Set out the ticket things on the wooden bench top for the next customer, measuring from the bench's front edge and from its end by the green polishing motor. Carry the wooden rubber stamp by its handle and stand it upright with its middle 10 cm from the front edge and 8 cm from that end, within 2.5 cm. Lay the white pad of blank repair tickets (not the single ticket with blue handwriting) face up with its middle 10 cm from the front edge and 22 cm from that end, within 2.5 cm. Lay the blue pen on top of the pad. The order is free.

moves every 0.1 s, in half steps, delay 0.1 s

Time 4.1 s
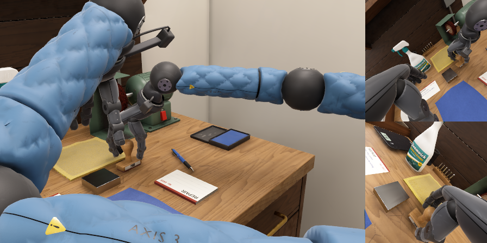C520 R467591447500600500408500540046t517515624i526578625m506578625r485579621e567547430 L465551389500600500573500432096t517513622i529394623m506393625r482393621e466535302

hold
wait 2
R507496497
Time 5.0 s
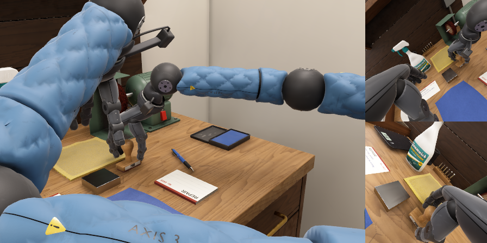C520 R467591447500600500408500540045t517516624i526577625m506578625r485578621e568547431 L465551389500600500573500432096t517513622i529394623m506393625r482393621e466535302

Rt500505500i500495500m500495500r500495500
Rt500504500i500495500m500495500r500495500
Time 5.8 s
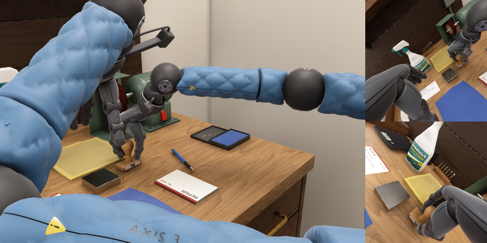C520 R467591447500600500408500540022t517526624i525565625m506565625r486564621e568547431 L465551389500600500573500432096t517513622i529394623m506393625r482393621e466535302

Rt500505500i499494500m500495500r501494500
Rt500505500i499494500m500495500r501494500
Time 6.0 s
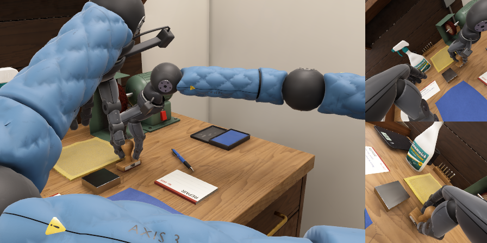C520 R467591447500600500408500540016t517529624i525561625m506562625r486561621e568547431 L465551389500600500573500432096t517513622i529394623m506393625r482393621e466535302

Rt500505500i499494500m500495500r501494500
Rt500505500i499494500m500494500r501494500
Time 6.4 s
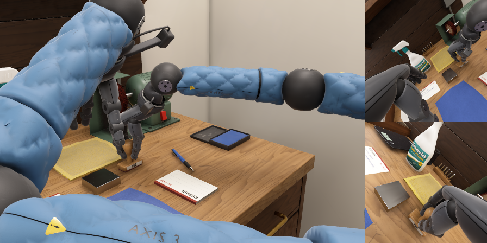C520 R467591447500600500408500540009t517531624i524557626m506557626r487554621e568547431 L465551389500600500573500432096t517513622i529394623m506393625r482393621e466535302

Rt501511496i500494497m500499498
Rt502516495i499493497m500499498
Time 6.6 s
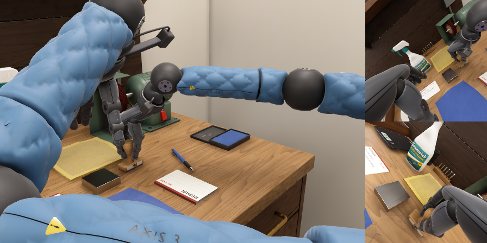C520 R467591447500600500408500540008t517532624i524556625m506557625r487551621e568547431 L465551389500600500573500432096t517513622i529394623m506393625r482393621e466535302

R506490499m500497498
R508474499i499491497m500495498r500499500
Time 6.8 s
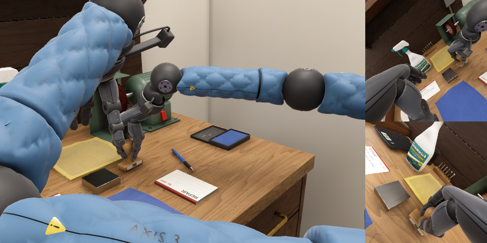C520 R467591447500600500408500540007t517534623i524556625m506558625r487551621e568547431 L465551389500600500573500432096t517513622i529394623m506393625r482393621e466535302

R512466500
R520470501
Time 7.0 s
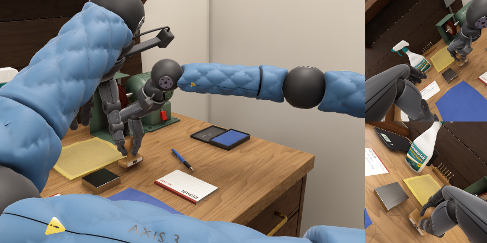C520 R468587447500600500408500540006t517534623i524556625m506557624r487551621e569545432 L465551389500600500573500432096t517513622i529394623m506393625r482393621e466535302

R520480503
R512488502
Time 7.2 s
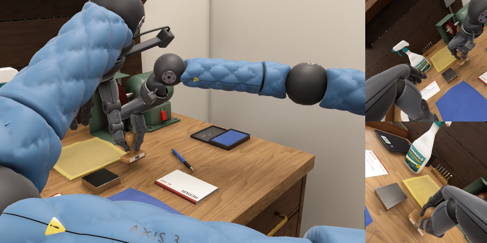C520 R470585448500600500408500540006t517534623i524556625m506557625r487550621e571544434 L465551389500600500573500432096t517513622i529394623m506393625r482393621e466535302

hold
hold
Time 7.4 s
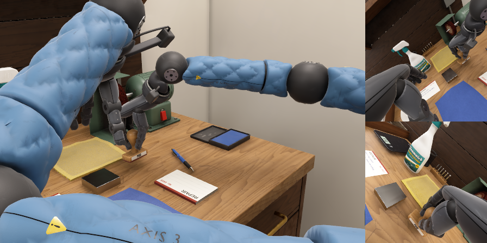C520 R470585448500600500408500540006t517534623i524556625m506557625r487550621e571544434 L465551389500600500573500432096t517513622i529394623m506393625r482393621e466535302

hold
R522498501
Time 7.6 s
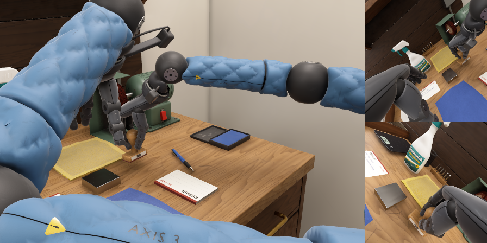C520 R470585447500600500408500540006t517534623i524556625m506557625r487550621e571544434 L465551389500600500573500432096t517513622i529394623m506393625r482393621e466535302

R544498505
R567498512
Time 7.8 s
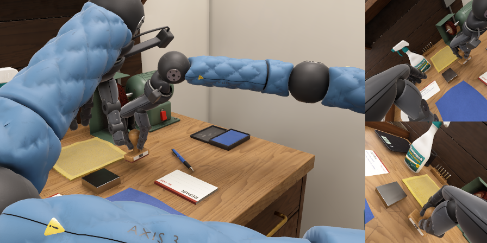C520 R474585448500600500408500540006t517534623i524556625m506557625r487550621e575545439 L465551389500600500573500432096t517513622i529394623m506393625r482393621e466535302

R585496515
R599496517
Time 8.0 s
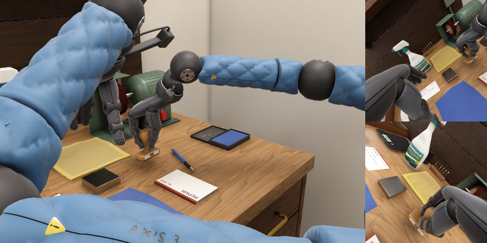C520 R483585450500600500408500540006t517534623i524556625m506557625r487550621e584545446 L465551389500600500573500432096t517513622i529394623m506393625r482393621e466535302

R605498518
R607498518
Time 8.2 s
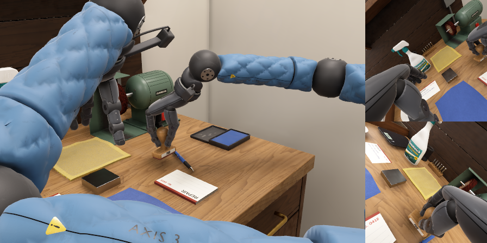C520 R494585451500600500408499540006t517534623i524556625m506557625r487550621e595546453 L465551389500600500573500432096t517513622i529394623m506393625r482393621e466535302

R607498518
R607498518
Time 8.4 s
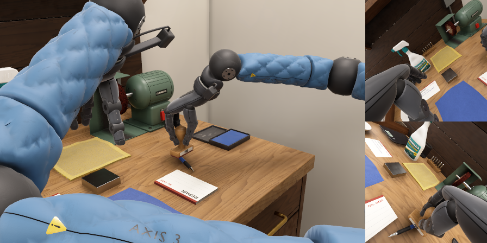C520 R506585454500600500408499540006t517534623i524556625m506557625r487550621e606546457 L465551389500600500573500432096t517513622i529394623m506393625r482393621e466535302

R607498518
R607496518
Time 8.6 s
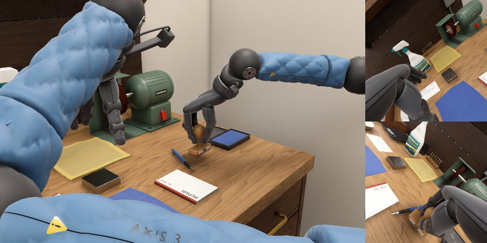C520 R517585455500600500408500540006t517534623i524556625m506557625r487550621e617547460 L465551389500600500573500432096t517513622i529394623m506393625r482393621e466535302

R607496518
R607496518
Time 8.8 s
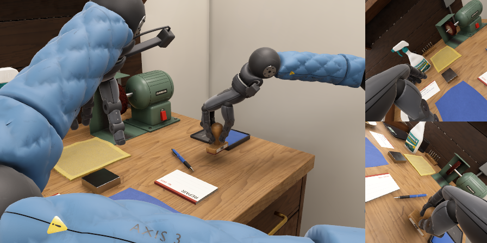C520 R529585457500600500408500540006t517534623i524556625m506557625r487550621e628547461 L465551389500600500573500432096t517513622i529394623m506393625r482393621e466535302

R605498518
R603500517
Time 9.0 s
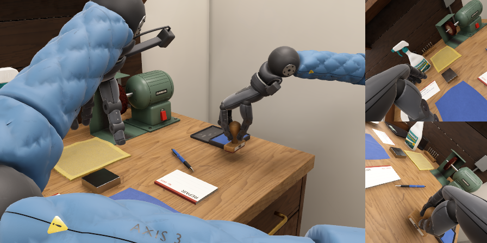C520 R540585459500600500408500540006t517534623i524556625m506557625r487550621e640547461 L465551389500600500573500432096t517513622i529394623m506393625r482393621e466535302

R597504517
R577514514
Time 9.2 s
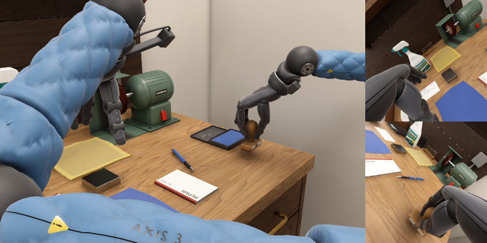C520 R551586461500600500408500540006t517534623i524556625m506557625r487550621e651547459 L465551389500600500573500432096t517513622i529394623m506393625r482393621e466535302

R551524508
R526524502
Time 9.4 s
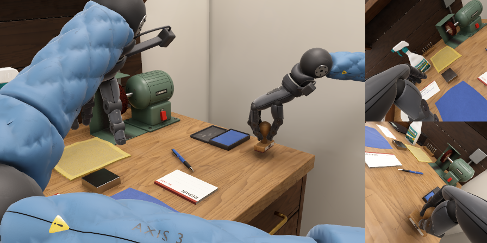C520 R557588462500600500408500540006t517534623i524556625m506557625r487550621e658548457 L466551389500600500573500432096t517513622i529394623m506393625r482393621e466535302

R510516500
R502506498
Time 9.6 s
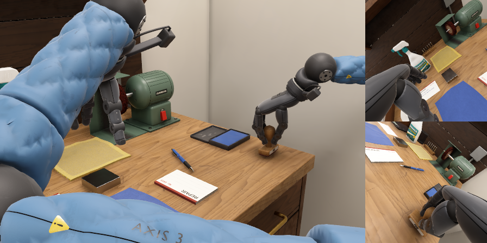C520 R558591463500600500408500540006t517534623i524556625m506557625r487550621e659548456 L465551389500600500573500432096t517513622i529394623m506393625r482393621e466535302

R500500498
hold
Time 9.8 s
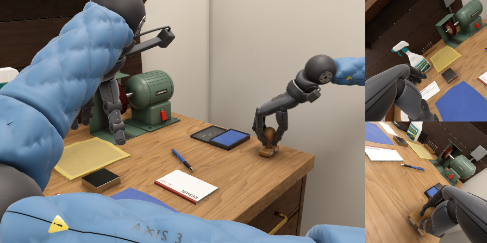C520 R558591463500600500408500540006t517534623i524556625m506557625r487550621e659549456 L465551389500600500573500432096t517513622i529394623m506393625r482393621e466535302

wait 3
R496498497
hold
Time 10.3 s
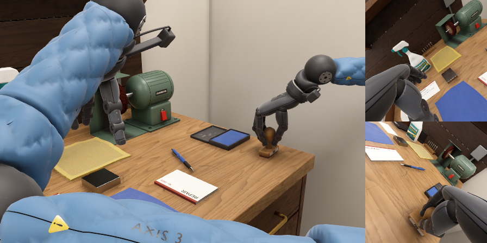C520 R558591463500600500408500540006t517534623i524556625m506557625r487550621e659549456 L466551389500600500573500432096t517513622i529394623m506393625r482393621e466535302

hold
hold
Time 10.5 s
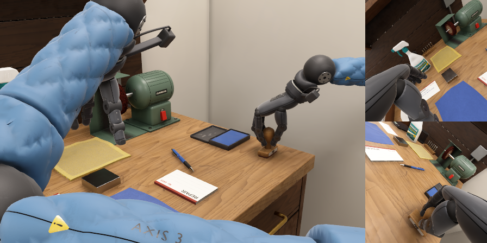C520 R557591463500600500408500540006t517534623i524556625m506557624r487550621e658549456 L465551389500600500573500432096t517513622i529394623m506393625r482393621e466535302

R500496498t502508498i500495498m500497499 L508502501500506500500t500496501i500504501m500504500r500505500
Rt500501500i500499500m500499500 L515508506500514500500m500505500
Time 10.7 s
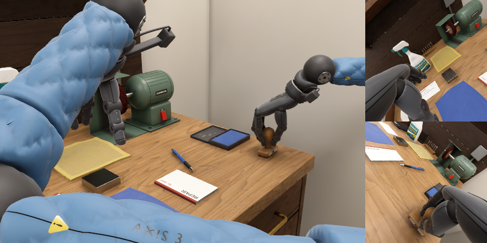C520 R558591463500600500408500540006t517534623i524556625m506557625r487550621e658549457 L466551389500600500573500431096t517513622i529394624m506393625r482393621e466535302

Rt500499500i500501500m500501500r500501500 L522516513502522500500i500504501m500505500r500505500
Rt500499500i500501500m500502500r500502500 L528522516502530500500t500495501m500501500r500503500
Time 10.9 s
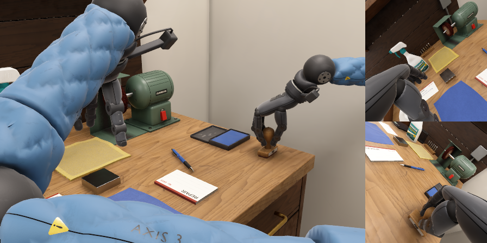C520 R557591463500600500408500540008t517533624i524557625m506558625r487550621e658549457 L468553390500600500568500427095t517509623i529398625m506397625r482398621e466537302

Rt500498500i500502500m500503500r500503500 L532524519500534500500t500492502i500504501m500501500
R500492498t500498500i500503500m500503500r500504500 L533524521500534500500t500498500i500502500m500502500
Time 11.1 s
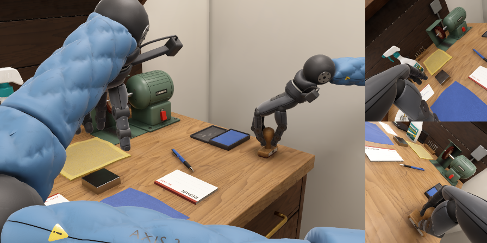C520 R557591463500600500408500540010t517532624i524557625m506559625r487552621e658549457 L471556393500600500558500419092t517507623i529399625m506398625r483399621e466539303

R500476498t500493500i501511500m500508500r499507499 L535524521502536500500
R500456498t500488500i501514500m500512500r498518500 L534526519502536500500
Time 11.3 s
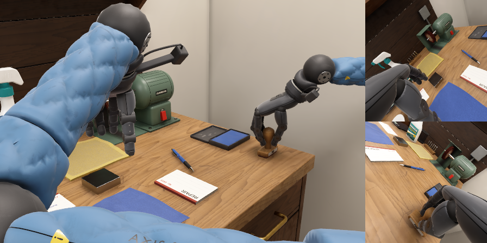C520 R557590463500600500408500540013t517530624i525559625m506561625r487554621e658548457 L474559395500600500547500412088t517504624i528401625m506399625r483400621e466542304

R500430500t500484500i501515500m500512500r498522500 L534526519500534500500t500502500
R497410506t500482500i502518500m500513500r498523500 L533526521500534500500
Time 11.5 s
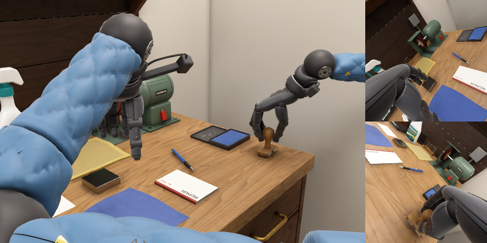C520 R557585463500600500408500540029t517523624i525569625m506569625r486564621e657546457 L478562398500600500534501406089t517506623i528401625m506400625r483400621e466544305

R489406517t500482500i502518500m500515500r498522500 L533526521500536498500
R484416526t500486500i502516500m500516500r498517500 L533526521502536498500
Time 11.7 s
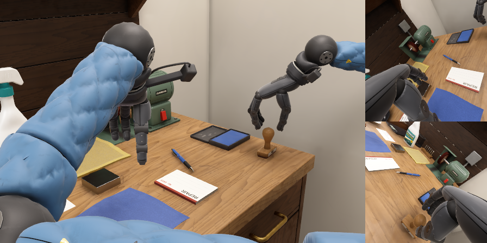C520 R557575464500600500408500540049t517512624i526579625m506576625r485578621e654544458 L482565400500600500522500402090t517507624i528400625m506400625r483400621e466546307

R486438526t500492499i501509499m500513499 L533526521502536500500e504516515
R489458519 L533526521502534500500
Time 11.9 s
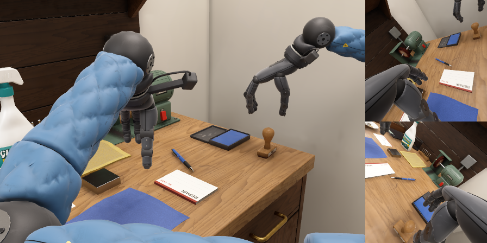C520 R555566467500600500408500540068t517503624i527589625m506586625r484589621e651542459 L485568403500600501508501400090t517507624i528400625m506400625r483400621e467548309

R495478509t500499500m500503500 L533524521500534500500
L534526519500536500500
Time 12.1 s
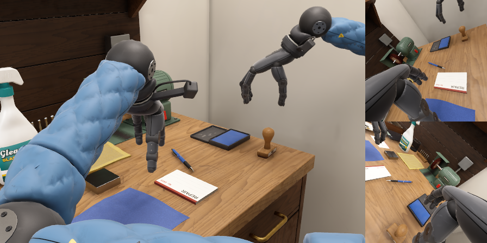C520 R554563469500600500408500540072t517502623i528591625m506591624r483592621e650541459 L489571405500600501495501400090t517507624i528400625m506400625r483400621e468550311

L536526519502536500500
L535526521502534500500
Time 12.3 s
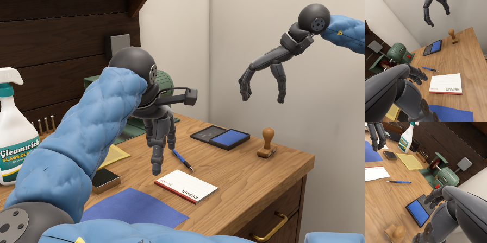C520 R554563470500600500408500540073t516502624i528591624m506591625r483592621e649541459 L493574408500600501481501402090t517507624i528400625m506400625r483400621e469552314

L533524521500534500500
L533526521500536500500
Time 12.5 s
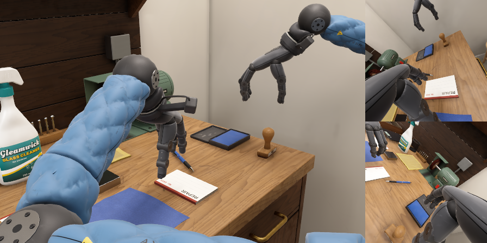C520 R554563470500600500408500540073t516502624i528591624m506591625r483592621e650541459 L496577411500600501468501405090t517507624i528400625m506400625r483400621e470554318

L533526521502536500500
L534524519502534500500
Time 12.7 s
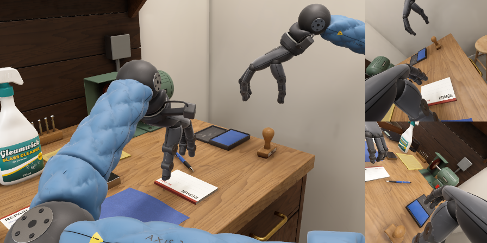C520 R554563470500600500408500540073t516502624i528591624m506591625r483592621e650541459 L500581413500600501455501411090t517507624i528400625m506400625r483400621e472556322

L532522519500532500500
L528520516500530500500
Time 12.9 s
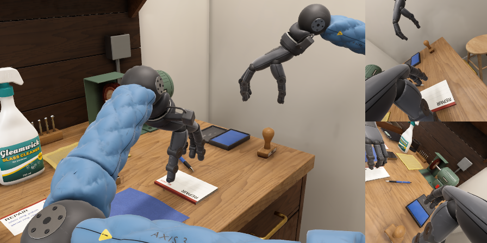C520 R554563470500600500408500540073t516502624i528591624m506591625r483592621e650541459 L504584416501600501444502417090t517507624i528400625m506400625r483400621e474558326

L521516511500522500500
L513510506500514500500
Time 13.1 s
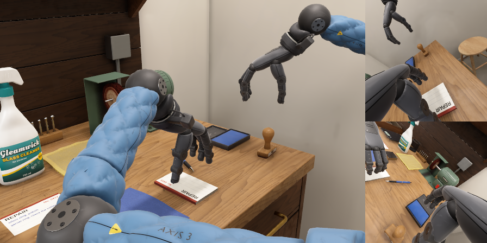C520 R554563470500600500408500540073t516502624i528591624m506591625r483592621e650541459 L507586418501600501435501424090t517507624i528400625m506400625r483400621e476559329

L508504501
L502498498502502500500
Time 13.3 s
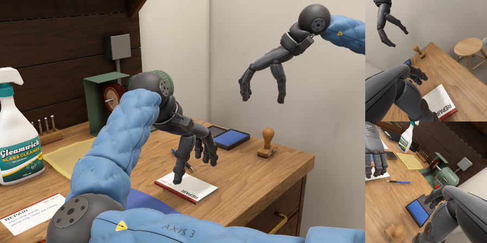C520 R554563470500600500408500540073t516502624i528591624m506591625r483592621e650541459 L508587418501600501432501427090t517507624i528400625m506400625r483400621e477560330

hold
hold
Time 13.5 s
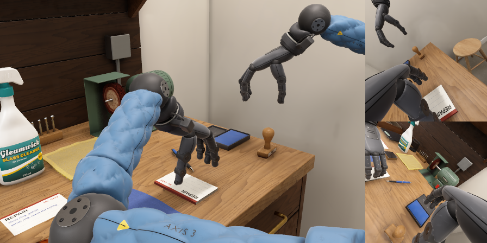C520 R554563470500600500408500540073t516502624i528591624m506591625r483592621e650541459 L508587419501600502432502427090t517507624i528400625m506400625r483400621e477560330

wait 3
L499496494
hold
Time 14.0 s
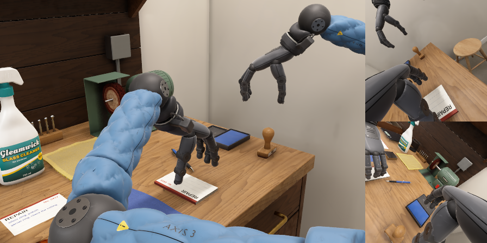C520 R554563470500600500408500540073t516502624i528591624m506591625r483592621e650541459 L508587419501600502432502427090t517507624i528400625m506400625r483400621e477560329

L501496496
hold
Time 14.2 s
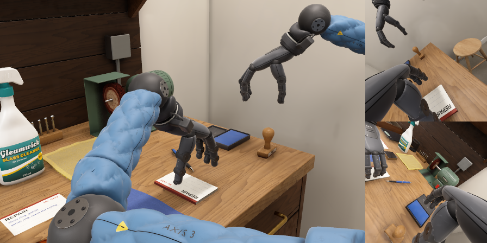C520 R554563470500600500408500540073t516502624i528591624m506591625r483592621e650541459 L508587418501600502432502427090t517507624i528400625m506400625r483400621e477560329

hold
L498512498
L498528498500502500500
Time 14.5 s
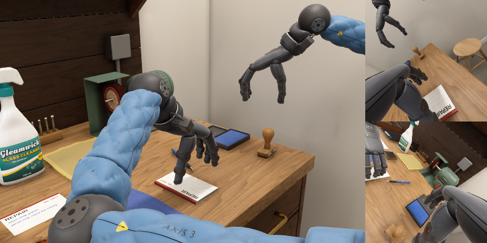C520 R554563470500600500408500540073t516502624i528591624m506591625r483592621e650541459 L508587418501600502432502427090t517507624i528400625m506400625r483400621e477560329

L498540498
L498544498e503518496
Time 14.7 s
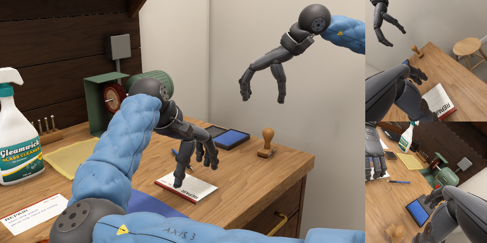C520 R554563470500600500408500540073t516502624i528591624m506591625r483592621e650541459 L507591418501600502431502428090t517507624i528400625m506400625r483400621e477563329

L499534496
L499520496
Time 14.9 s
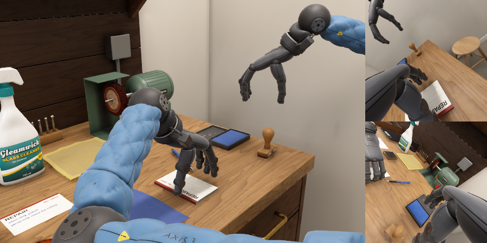C520 R554563470500600500408500540073t516502624i528591624m506591625r483592621e650541459 L507596418501600501431502428090t517507624i528400625m506400625r483400621e477564328

hold
L500502498
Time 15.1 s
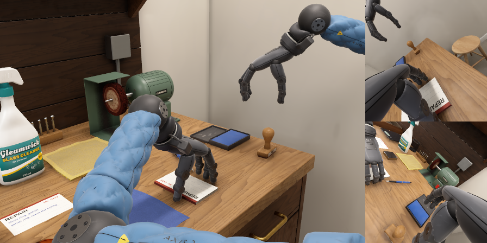C520 R554563470500600500408500540073t516502624i528591624m506591625r483592621e650541459 L507598418501600502431502428090t517507624i528400625m506400624r483400621e477565328

hold
Lt500499500
Lt500497500i500503500m500503500r500503500
Lt500491500i499509500m500509500r501508500
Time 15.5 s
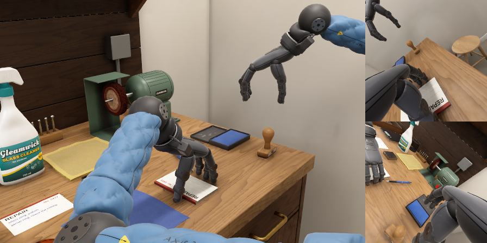C520 R554563470500600500408500540073t516502624i528591624m506591625r483592621e650541459 L507598418501600502431502428090t517507624i528401625m506400624r483400621e477565328

Lt500494500i500503500m500501500r501506500
Lt500493501i500502500m500502500r501506500
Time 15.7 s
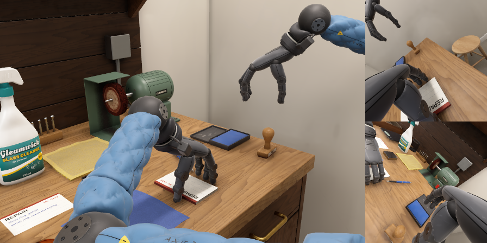C520 R554563470500600500408500540073t516502624i528591624m506591625r483592621e650541459 L507598418501600502431502428083t517505623i528406625m506404624r483405621e477565328

Lt500488501i500504500m500504500r500505500
Lt500486501i500507500
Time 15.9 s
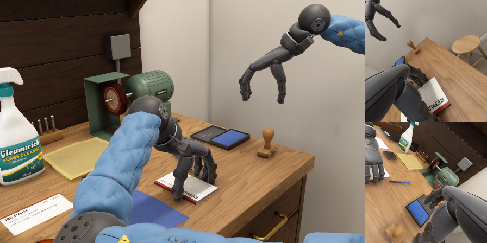C520 R554563470500600500408500540073t516502624i528591624m506591625r483592621e650541459 L507598418501600502431502428082t517503623i528406625m506404624r483407621e477564328

L503500496
L512500490t501487500i500505500m500504500r500503500
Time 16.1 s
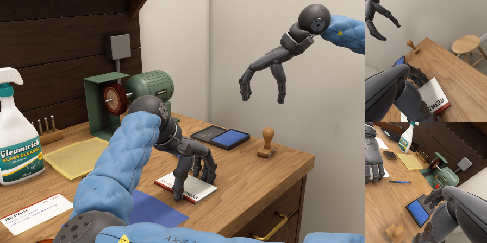C520 R554563470500600500408500540073t516502624i528591624m506591625r483592621e650541459 L507598418500600501431501427074t516499624i528410625m506408624r484410621e477564328

L523498479i500506500m500504500r500504500
L539498469t502494500i500505500m500503500
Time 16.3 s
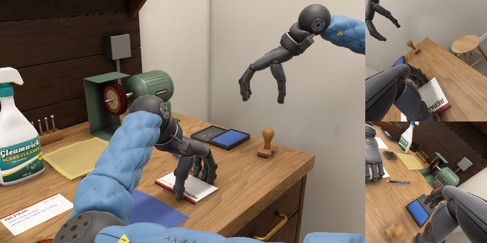C520 R554563470500600500408500540073t516502624i528591624m506591625r483592621e650541459 L508597417500600501431501428071t515497624i528410625m506408624r484411621e477565327

L551498469m500503500r500503500
L559498485
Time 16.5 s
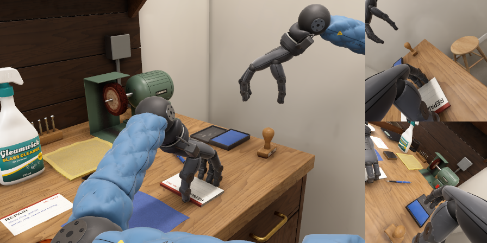C520 R554563470500600500408500540073t516502624i528591624m506591625r483592621e650541459 L513597414501600502431501428071t516497623i527410624m506409624r484413621e476566325

L564498506t501493501r500501500
L560498529
